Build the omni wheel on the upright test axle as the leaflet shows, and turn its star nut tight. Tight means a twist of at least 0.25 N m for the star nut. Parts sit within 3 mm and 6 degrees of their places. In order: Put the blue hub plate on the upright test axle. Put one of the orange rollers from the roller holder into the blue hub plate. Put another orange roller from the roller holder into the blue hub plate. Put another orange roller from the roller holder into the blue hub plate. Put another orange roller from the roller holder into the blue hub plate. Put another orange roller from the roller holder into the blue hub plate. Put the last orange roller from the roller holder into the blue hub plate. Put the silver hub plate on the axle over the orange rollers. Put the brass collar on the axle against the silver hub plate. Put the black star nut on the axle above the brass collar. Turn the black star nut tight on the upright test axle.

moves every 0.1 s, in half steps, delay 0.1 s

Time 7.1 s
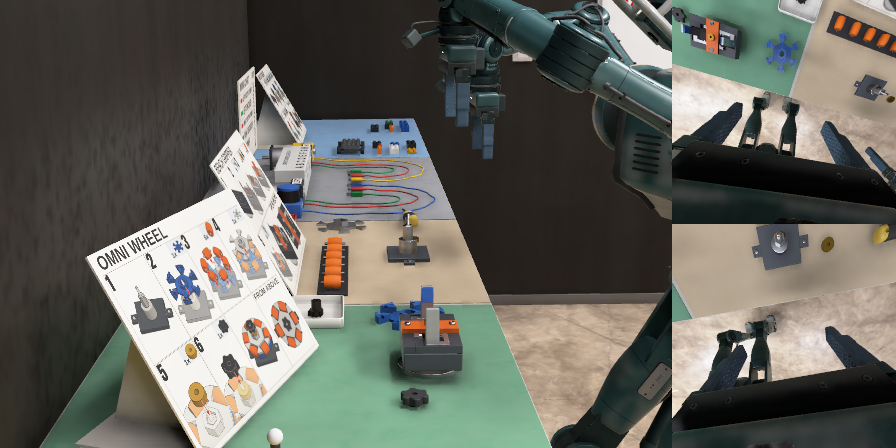C514 R574594760500600500496500600110e636530802 L549562672500600500495500600110e583531610

hold
B505499503
B518496511
B533492520
B543490526
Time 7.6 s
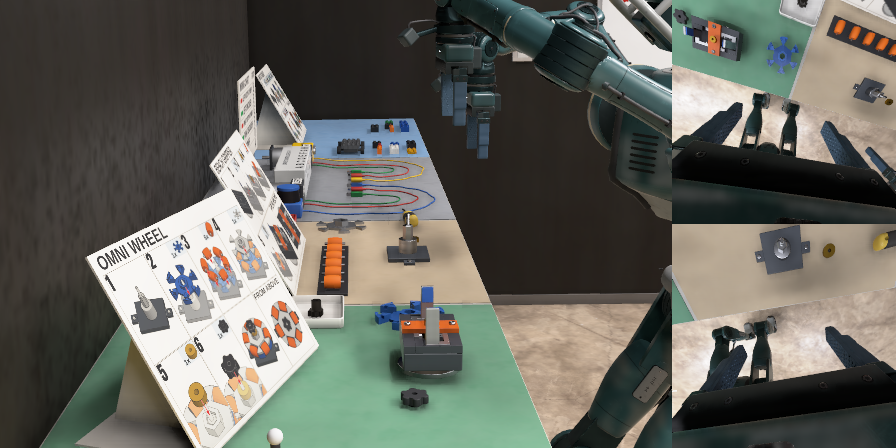C514 R566593759500600500493500600110e626530802 L544562670499600500492500600110e579531609

B541490525
B529493518
B513497508
hold
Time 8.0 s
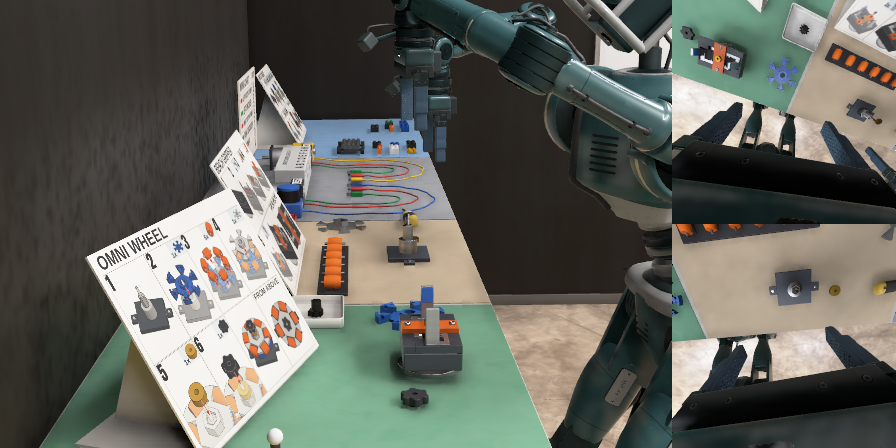C514 R548594756501600500488500599110e606530803 L530563667500600500487500599110e570531607

hold
hold
hold
hold
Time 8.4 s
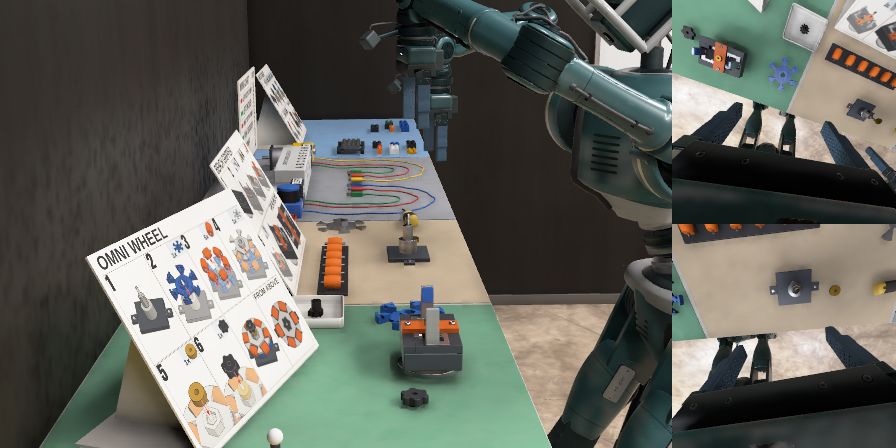C514 R549594756500600500488500599110e607530803 L531562667500600500487500599110e570531607

hold
R500500500500500500460 L503502495
R500500500500500500460 L516514471e514492462
R500500500500500500460 L532530442e528494427
R501500498500500500460 L550544414e536510396
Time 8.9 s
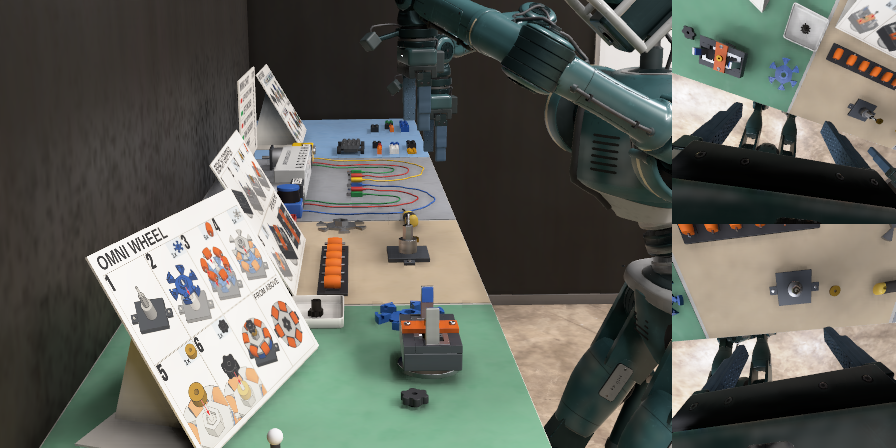C514 R549594756500600500488500599097e607530803 L533564663500600500487500599110e573530600

R501500498500500500460 L560552398e543528383
L562556390e552536381
L564558389e563542386
L564556391e571544395
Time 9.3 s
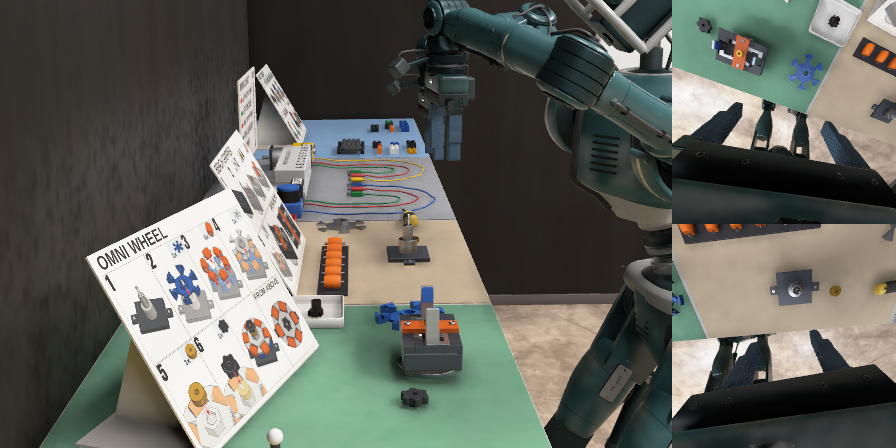C514 R549594756500600500488500599061e607530803 L545575642499600500487500599110e583537576

L564558389e582550400
L563556388e592554408
L562556390e599556421
L554548405
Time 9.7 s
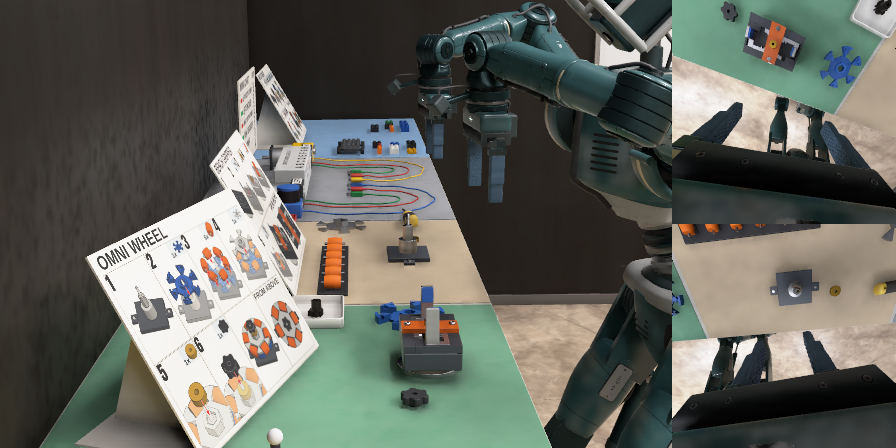C514 R549594756500600500488500599052e607530803 L558587619499600500487500599110e602548556

L542538426
L524522457
L508508484
L501500498
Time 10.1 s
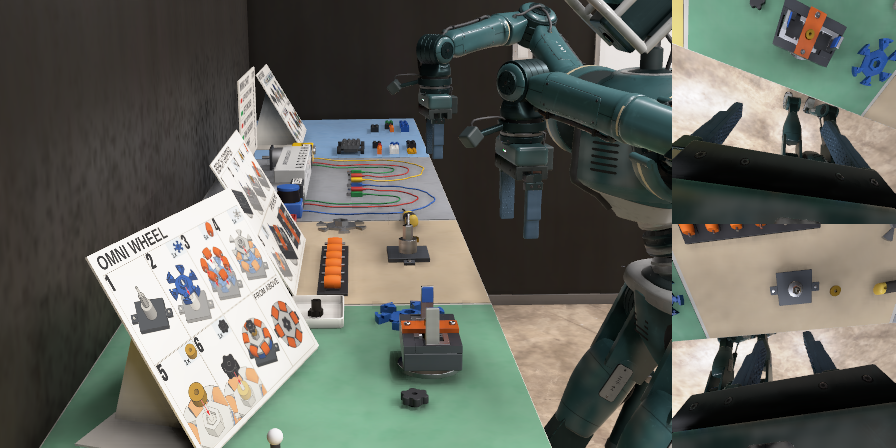C514 R549594756500600500488500599052e607530803 L566594606500600500487500599110e613554550

hold
hold
hold
R498500501498502501500
R495502503493504502500
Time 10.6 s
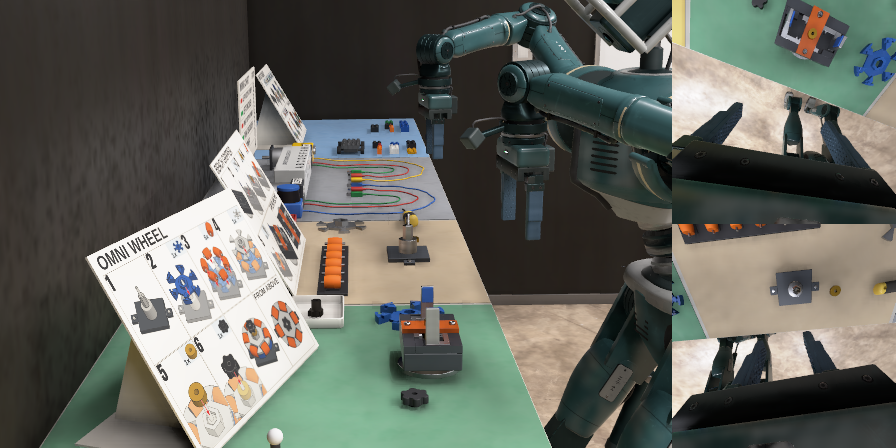C514 R549594756500600500488500599052e607530803 L566594606500600500487500599110e613554550

R495502505488506505500
R493504504486508507500e516526517
R489506501482510506500
R486508498478512507500e517538521
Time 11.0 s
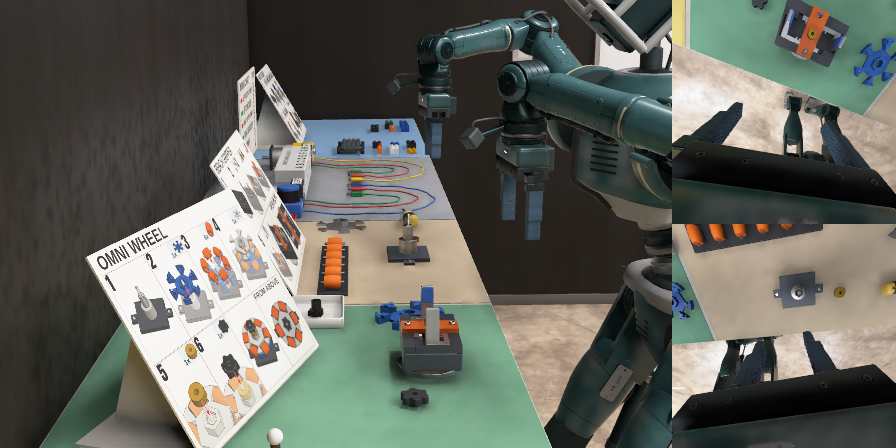C514 R547594757496600491493509599052e610536806 L566594606500600500487500599110e613554550

R485510496475512508500e517550523
R482510491473510509500e515558522
R478512482468510510500e507568520
R472512474466508510500e499574518
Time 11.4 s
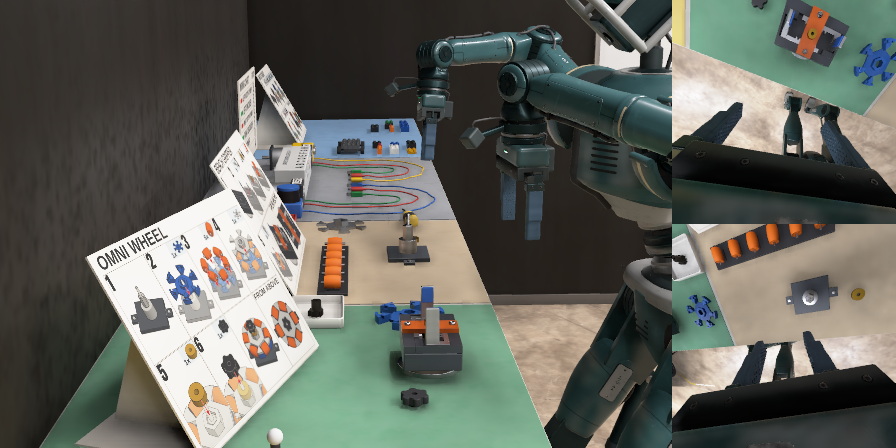C514 R544596755489596473499527596052e613548811 L566594606500600500487500599110e613554550

R469518469465508505500e490584516
R466526464465510501500e475594510
R464534455466508495500e465598501
R462538440467506491500e447596490
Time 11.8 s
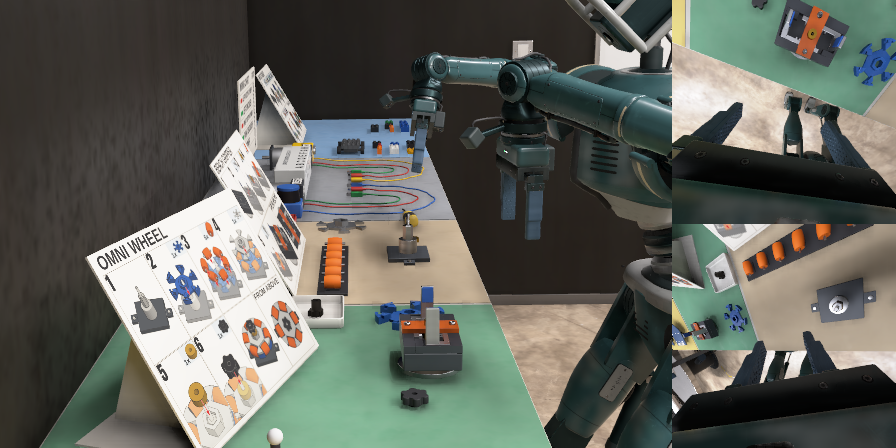C514 R537600748484586451504550586052e609567813 L566594606500600500487500599110e613554550

R464538424470502488500e435590479
R464534410476496488500e424580468
R469536397482492483500e412570456
R477538391491490481500e410556447
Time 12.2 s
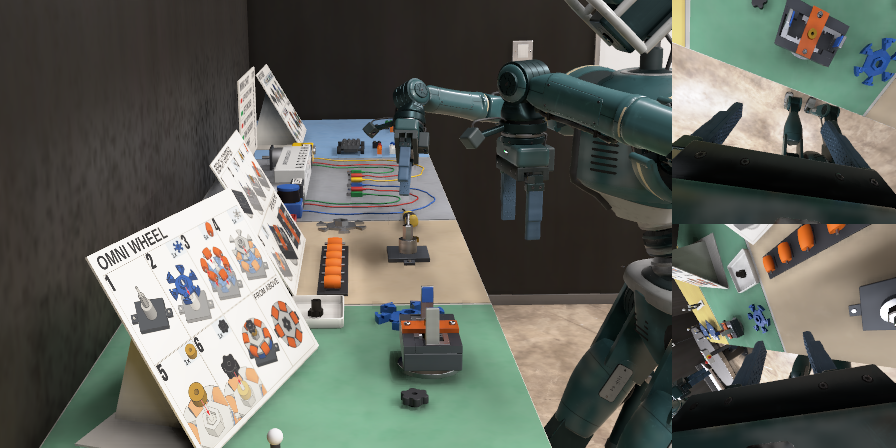C514 R530608732492575435509566575052e593584807 L566594606500600500487500599110e613554550

R483538384497488481500e405544436
R490536380503484482500e403530427
R499532378510482486500e404514419
R506526382517480490500e409500414
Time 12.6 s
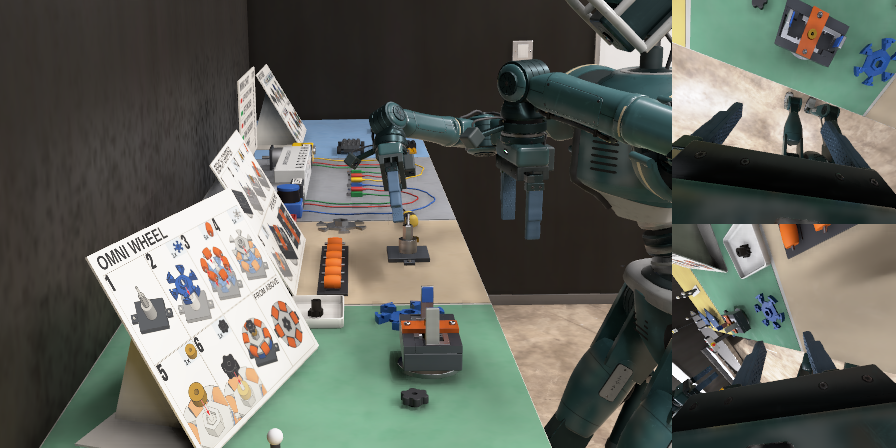C514 R527616707510575434511565575052e573591792 L566594606500600500487500599110e613554550

R509522387522480493500e412484409
R512520398525482498500e421472407
R514518407528482503500e431462407
R513516419531484506500e440456406
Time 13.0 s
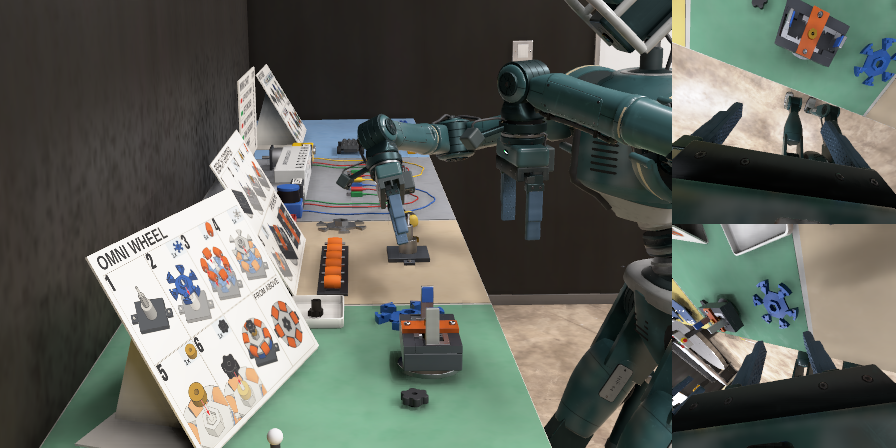C514 R529620685521584450501551586052e556586772 L565594606500600500487500599110e613554550

R509516434532486511500e453452413
R507514444534488513500e462450416
R503510455531490516500e471448422
R499508465528492518500e478450426
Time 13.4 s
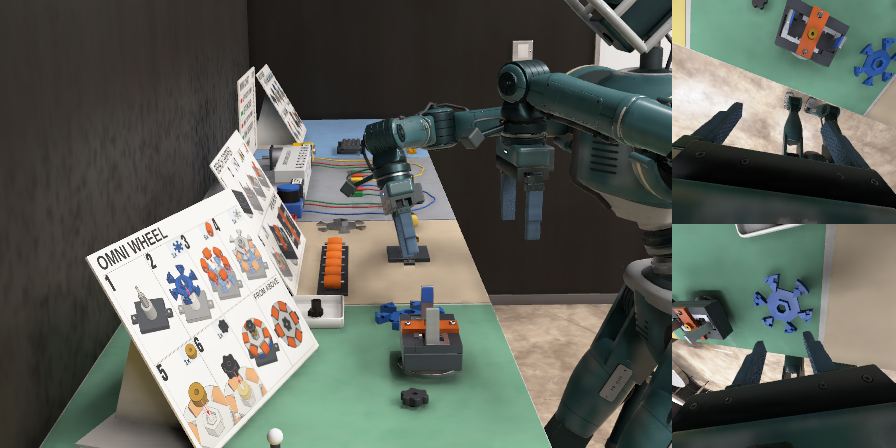C514 R531624671518595473489529595052e547576754 L566594606500600500487500599110e613554550

R497506472526494517500e486454436
R495502480523496516500e490460444
R493502486521496516500e495468455
R492500490517498513500e498470460
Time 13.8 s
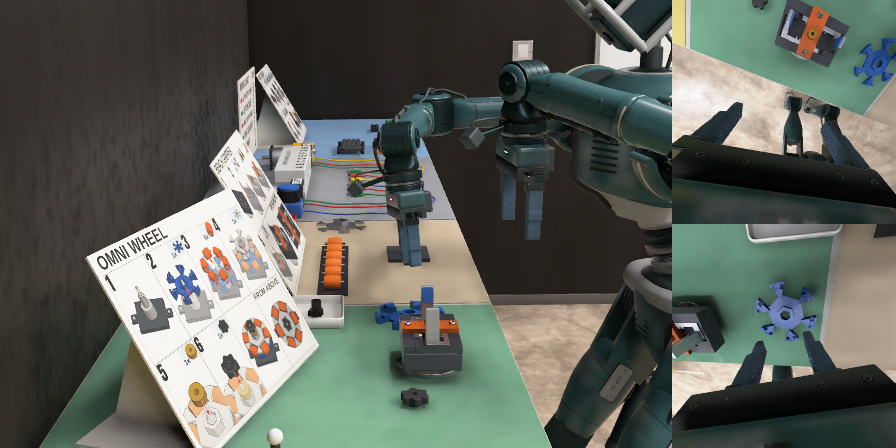C514 R530625666507599492483509598052e545567742 L566594606500600500487500599110e613553550

R493500494512498509500e499474471
R495498497506500508500e500488485
R497498497503500505500
hold
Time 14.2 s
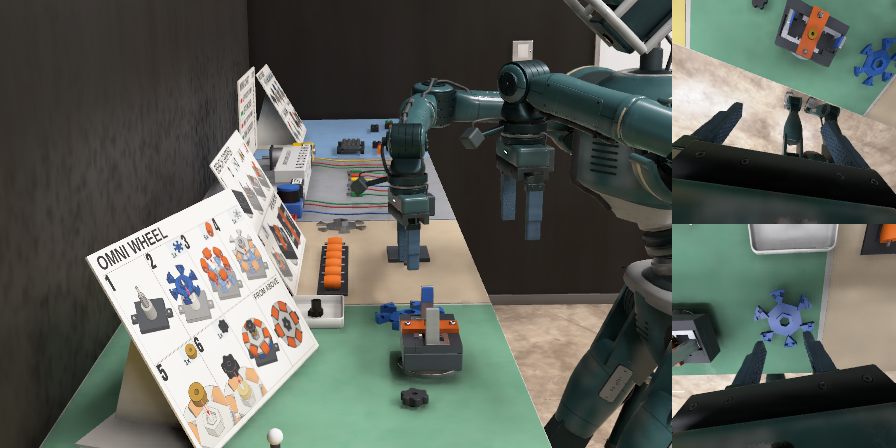C514 R529624665500600500482500598052e545564738 L565594606500600500487500599110e613553550

hold
hold
hold
R500528500
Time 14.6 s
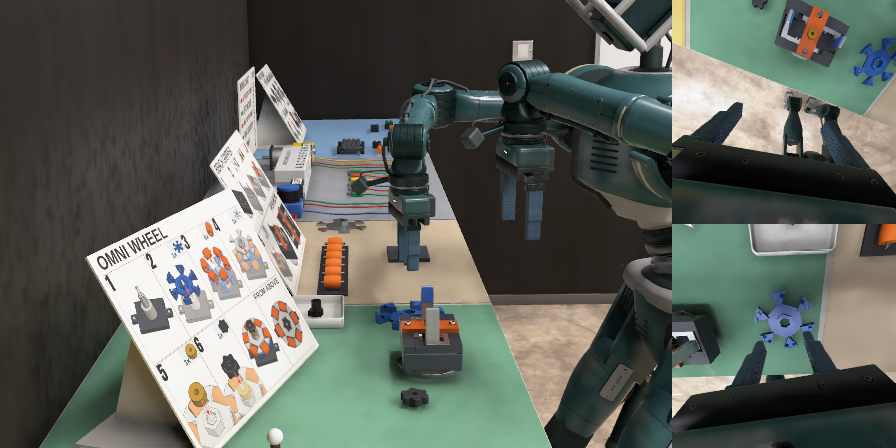C514 R529625665500600500482500598052e545564738 L566594606500600500487500599110e613553550

R500558500
R499574502
R500566500e501532496
R502542501e501512498
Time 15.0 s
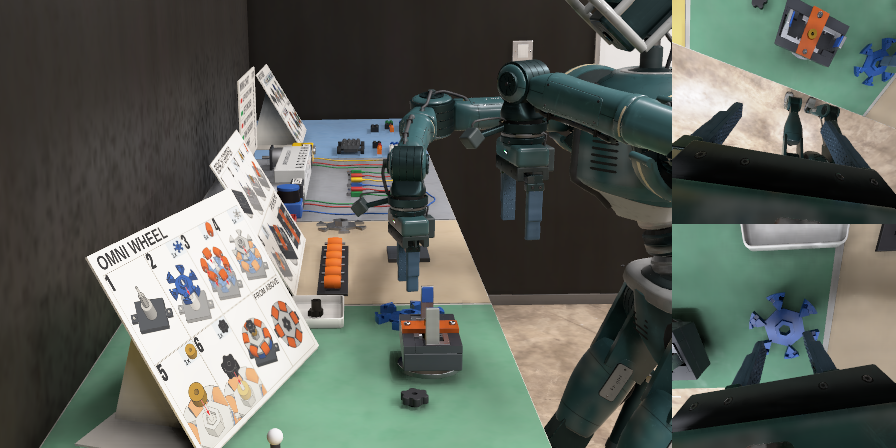C514 R529638665500600500482500598052e545571737 L565594606500600500487500599110e613553550

Re500502500
hold
hold
R502522501
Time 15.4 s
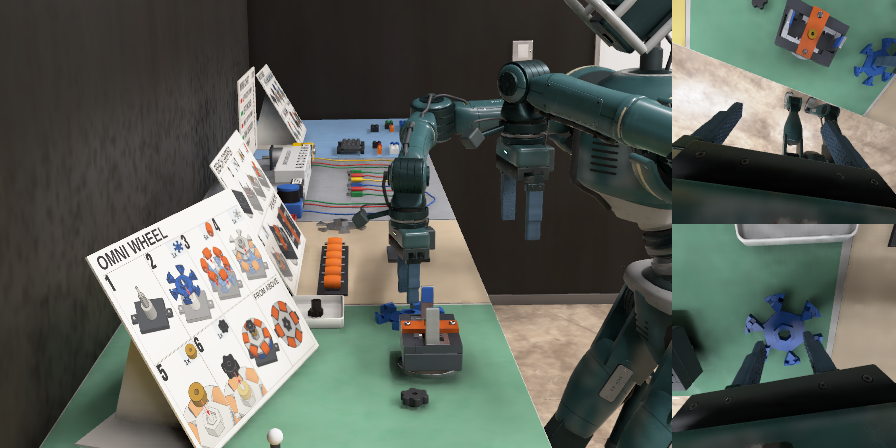C514 R529640665500600500482500598052e545571737 L566594606500600500487500599110e613554550

R504544501500498500500
R504548501
R500536500500498500470
R500520500
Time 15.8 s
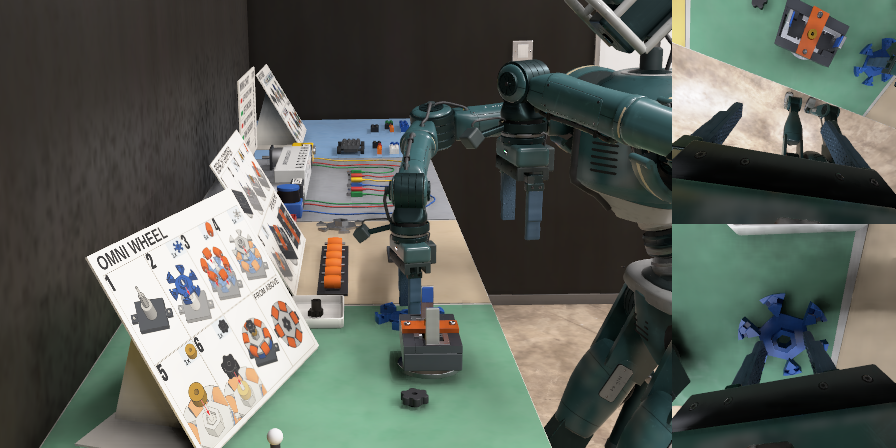C514 R529648665500600500481500598046e545576737 L566594606500600500487500599110e613554550

hold
hold
hold
hold
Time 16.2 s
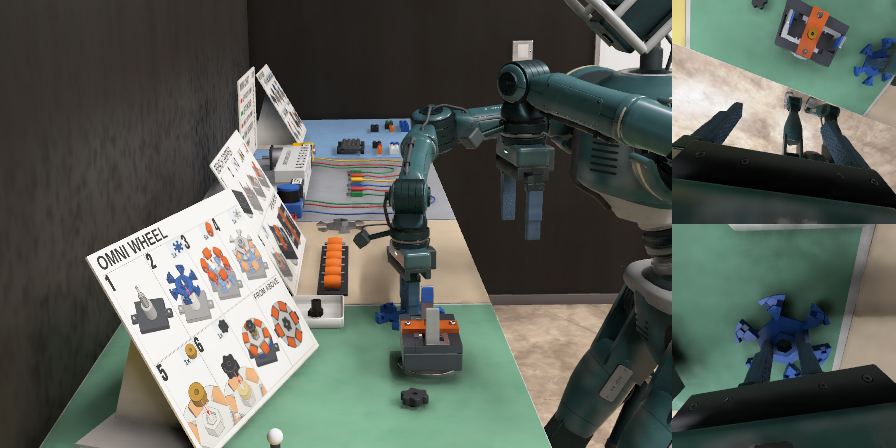C514 R529649665500600500480500598032e545577736 L566594606500600500487500599110e613554550

R499494504
R501472521500502500500
R502448546500504500500
R506442588500506500500e506462588
R507450622501508498500e516460618
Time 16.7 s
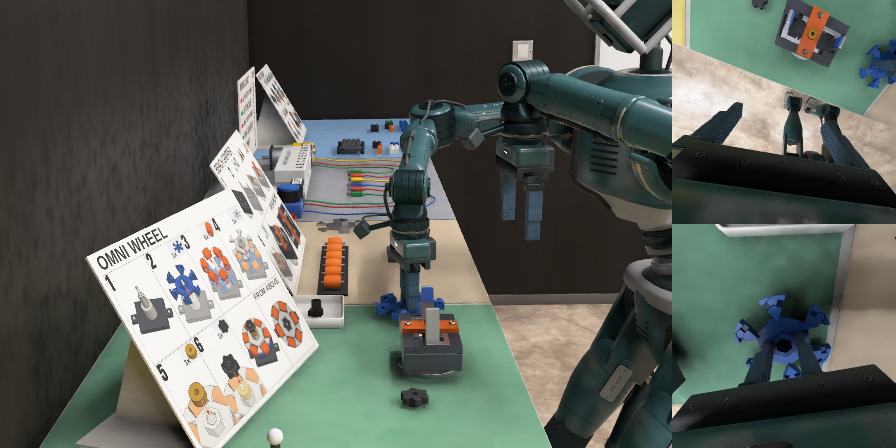C514 R530642671500600500482500598032e546572747 L566594606500600500487500599110e613554550

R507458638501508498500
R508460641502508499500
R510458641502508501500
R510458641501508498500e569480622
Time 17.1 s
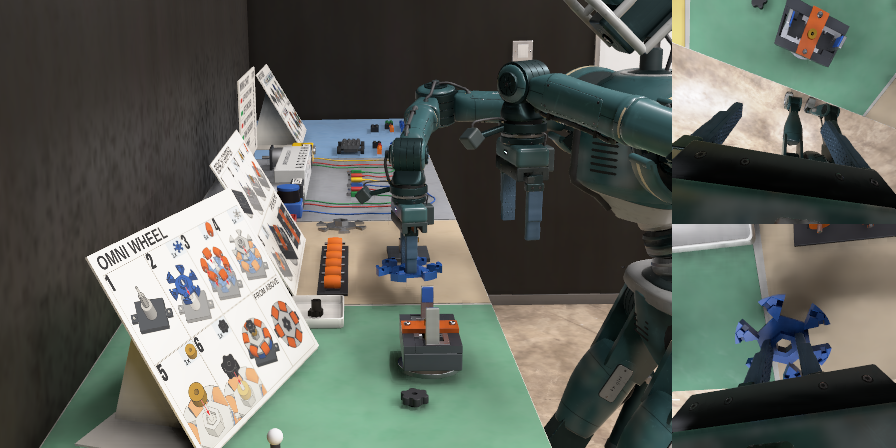C514 R531633699500600500488500599032e555566774 L565594606500600500487500599110e613554550

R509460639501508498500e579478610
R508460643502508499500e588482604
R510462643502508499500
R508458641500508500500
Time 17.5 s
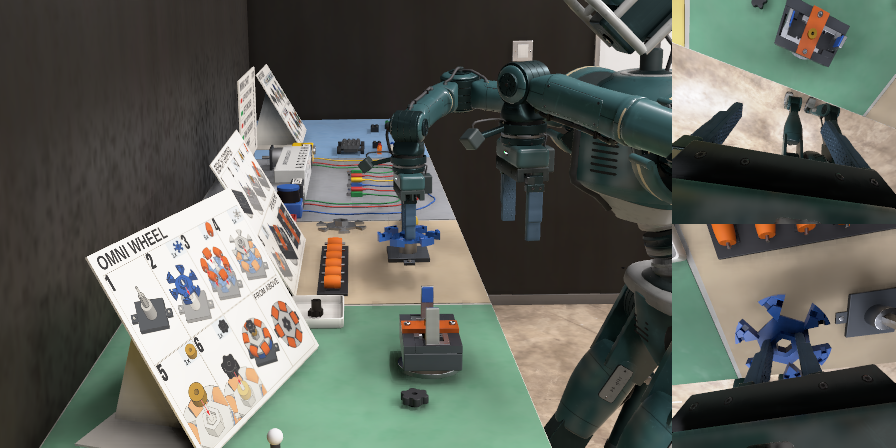C514 R533625728500600500493500600032e573563796 L565594606500600500487500599110e613553550

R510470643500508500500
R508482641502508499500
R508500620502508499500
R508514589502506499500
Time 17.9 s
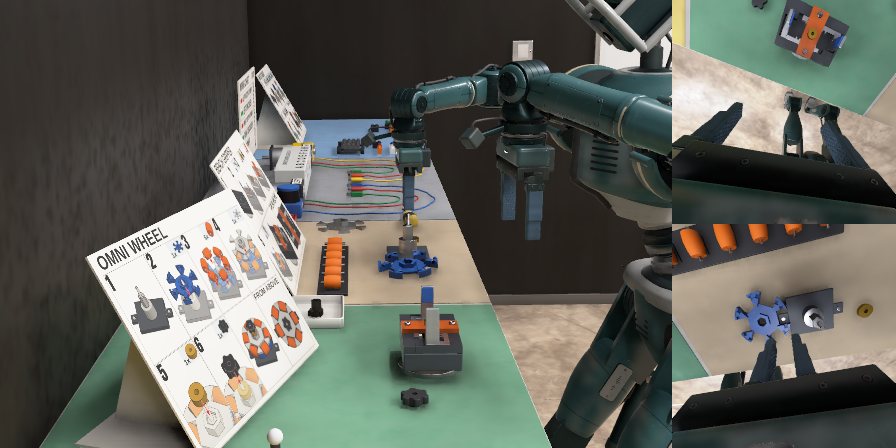C514 R535619757500600500499500600022e592565808 L566594606500600500487500599110e613554550

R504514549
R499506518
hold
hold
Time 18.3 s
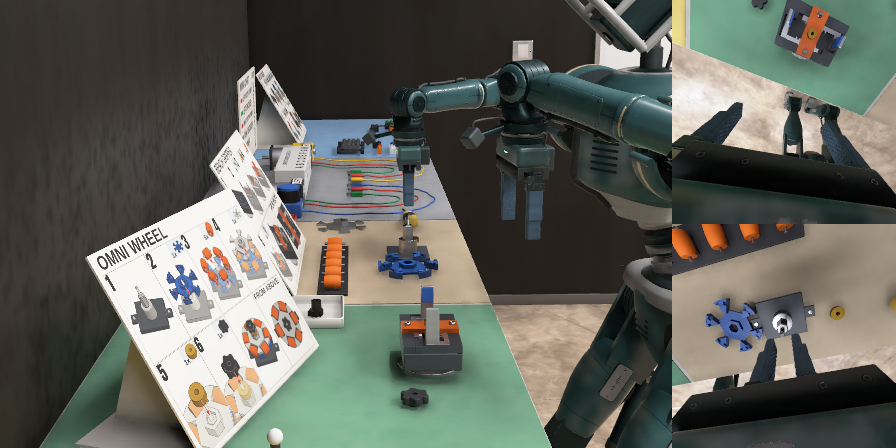C514 R536621766501600500501500600022e596566810 L566594606500600500487500599110e613554550

R496502460502498501530
R492508419504496501500e439488472
R490534390508494500500
R490562390508494500500
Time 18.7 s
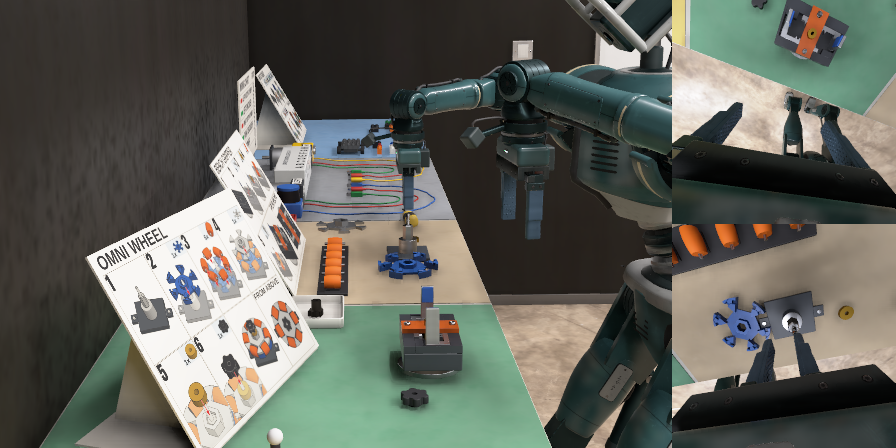C514 R535623755500600503499497600037e586565805 L566594606500600500487500599110e613554550

R493580407504494499500
R495576434502496501500
R497546466
R499518489
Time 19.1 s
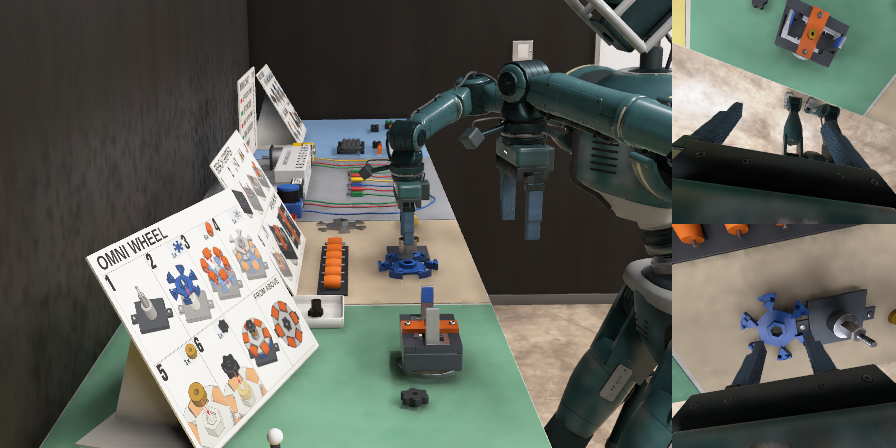C514 R533637738501600507496493600052e573568796 L565594606500600500487500599110e613554550

hold
hold
R501522502502500501500
R503544503504500499500
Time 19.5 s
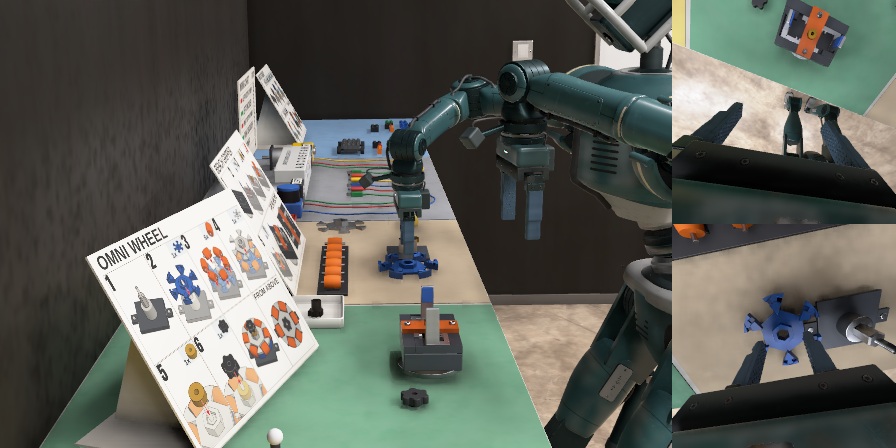C514 R533638738500600506496494600052e573569796 L566594606500600500487500599110e613554550

R503550503e490512491
R500536500502500501470e493508494
R500520500e497504497
hold
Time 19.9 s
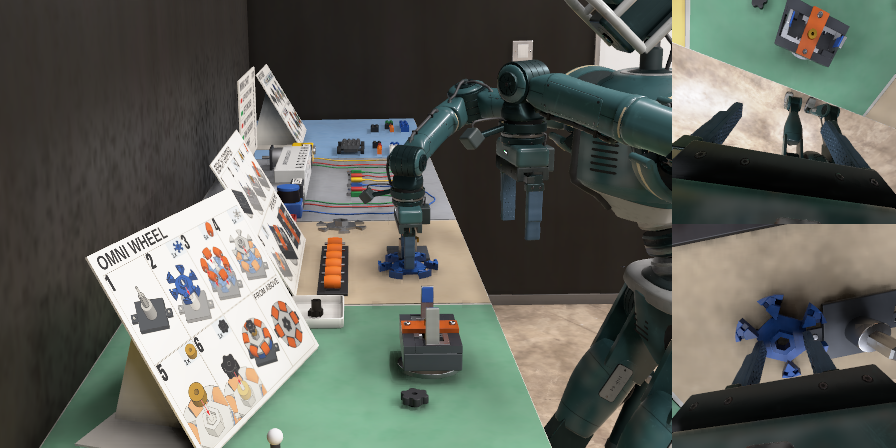C514 R534647738500600509496491600044e571571795 L566594606500600500487500599110e613554550

hold
hold
hold
R500494500
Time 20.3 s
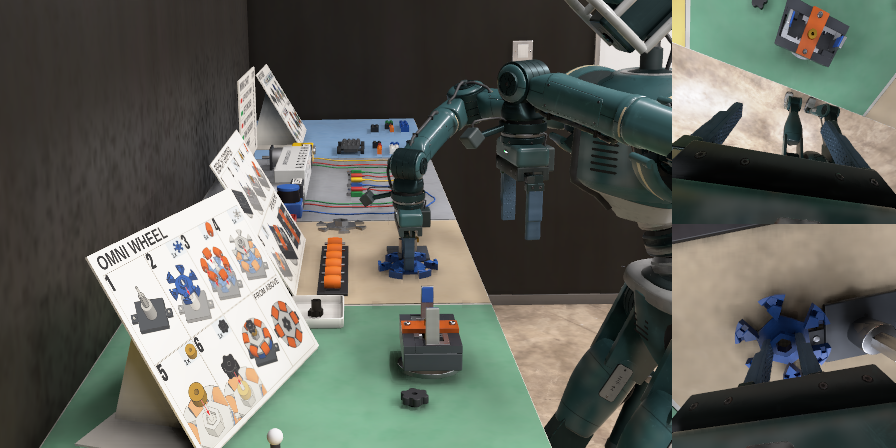C514 R534648738500600509496491600032e571571795 L566594606500600500487500599110e613554550

R500462506
R500424515498502499500
R501390529496502499500
R502380548496502501500
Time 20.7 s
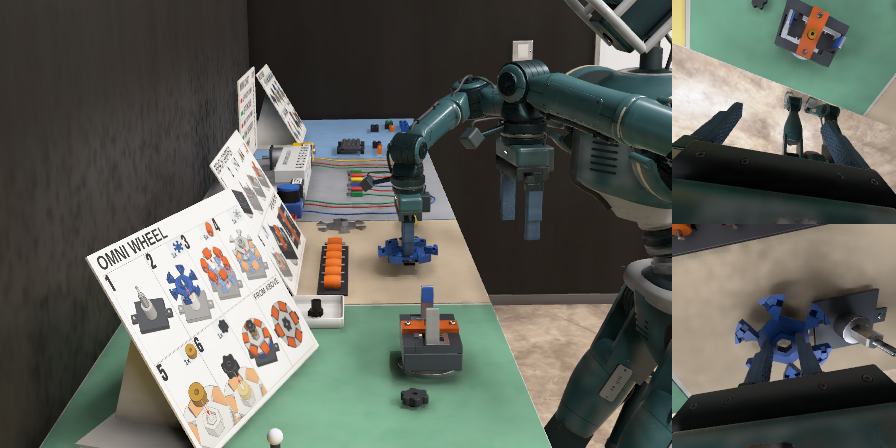C514 R534634741500600507497493600032e576567798 L566594606500600500487500599110e613554550

R506402580494504500500
R507438605492506500500
R507480605492506500500
R505506584494504500500
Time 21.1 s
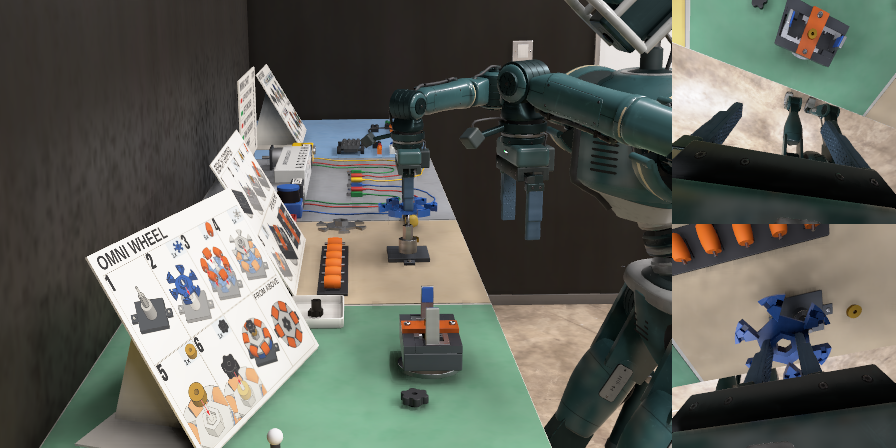C514 R535620760500600501500499600032e592565808 L566594607500600500487500599110e613554550

R502514546
R500504516
R499500502
hold
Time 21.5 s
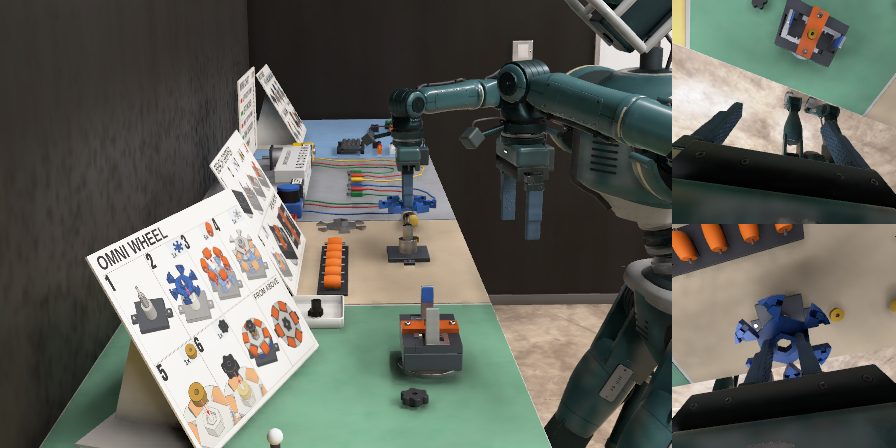C514 R535622766500600500501500600032e596566810 L566594606500600500487500599110e613554550

R501502498
R501514496501500498500
R502528494
R501536496
R501534498
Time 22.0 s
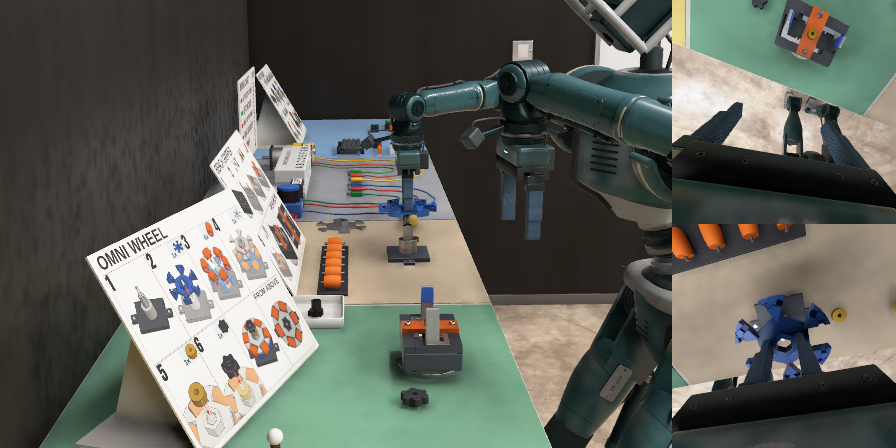C514 R535626765501600501501499600032e595567809 L566594606500600500487500599110e613554550

R500522500e497498497
Re499496498
hold
hold
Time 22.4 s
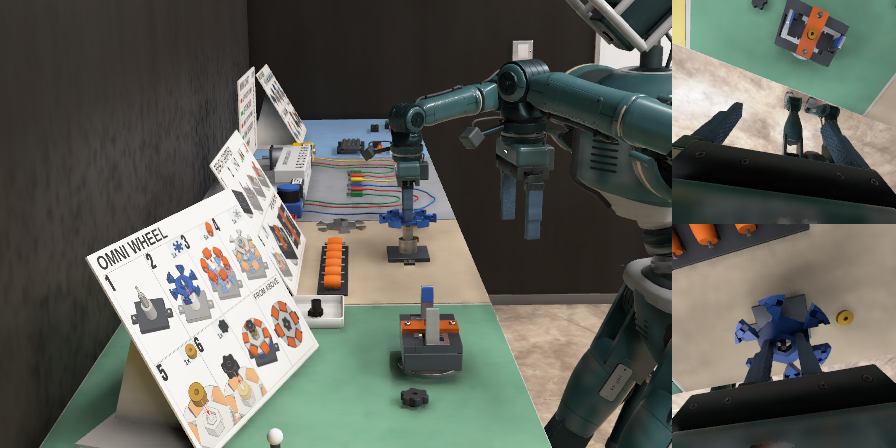C514 R535630765501600501501499600032e595567809 L565594606500600500487500599110e613553550

hold
hold
R500498500502498501500
R499502498
R499512498
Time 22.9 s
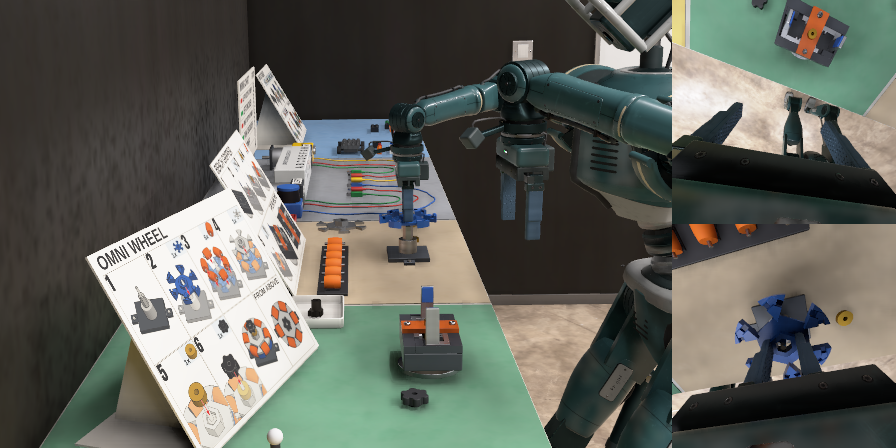C514 R535629765501600501500499600032e595567809 L566594606500600500487500599110e613553550

R501524498
R502530501
R500532500
R500530500
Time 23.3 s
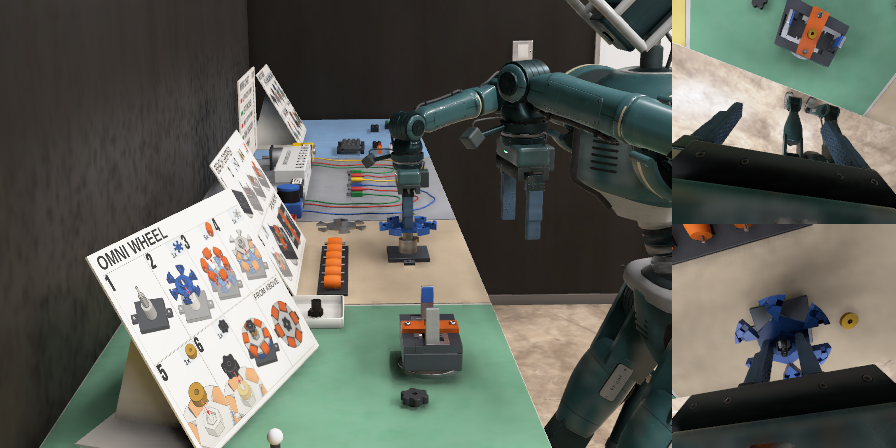C514 R535635765501600501500499600032e594568809 L566594606500600500487500599110e613553550

R500528500
R500516500
R500506500
hold
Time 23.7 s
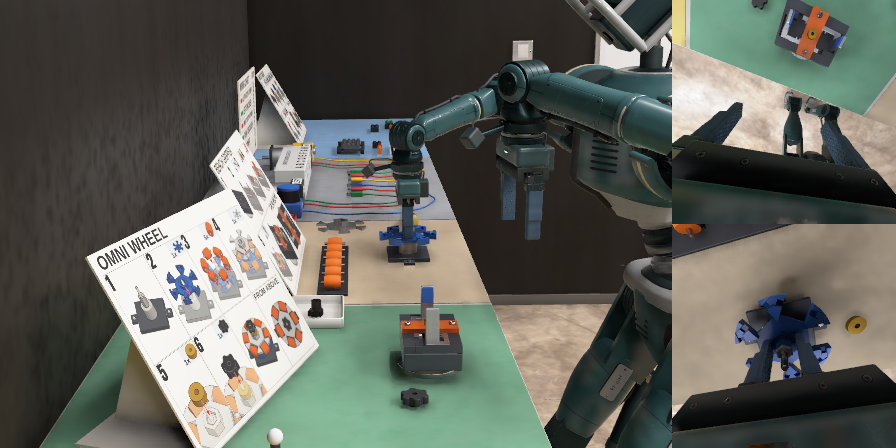C514 R535639765501600501500499600032e594569809 L566594606500600500487500599110e613553550

hold
R500500500500500500515
hold
hold
hold
